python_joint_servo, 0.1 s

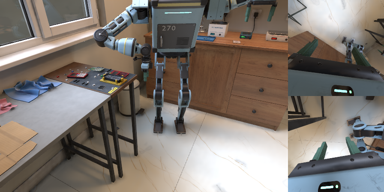R joints 76 55 -98 137 -138 81 6, 252 -209 686, -1 -1 -100, -99 14 1, 61. L joints 23 108 29 117 117 -101 35, 365 416 1093, 0 0 -100, 0 -100 0, 110. Torso joints 385. Base. Camera 1498 -143 1288, -85 -6 -52, -5 100 -3
right.servo_j([1.325, 0.954, -1.712, 2.385, -2.411, 1.418, 0.104])
right.gripper.move(0.061)
left.servo_j([0.401, 1.878, 0.507, 2.040, 2.034, -1.770, 0.611])
left.gripper.move(0.110)
torso.move(0.385)
base.move(0.000, 0.000, 0.000)

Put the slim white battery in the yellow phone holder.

right.servo_j([1.226, 1.025, -1.776, 2.317, -2.552, 1.280, 0.157])
left.servo_j([0.398, 1.878, 0.506, 2.041, 2.033, -1.769, 0.612])
torso.move(0.386)
